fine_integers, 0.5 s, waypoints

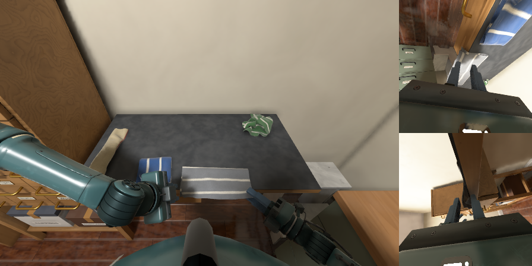R 375 -167 868, 71 71 -2, -1 -1 -100, 25. L 350 76 927, 51 -29 -81, 86 17 48, 24. Base. Head 0 42. Camera 113 0 1379, 74 0 -67, 0 -100 0
37479,-16699,86826,-14969,6230,-6078,2515,35039,7650,92703,16964,18661,1765,2411,0,0,0,11,7346

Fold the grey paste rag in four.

37482,-16700,86812,-14965,6215,-6098,1916,35039,7651,92703,16963,18663,1771,2411,-14,-1,-2,4,7346
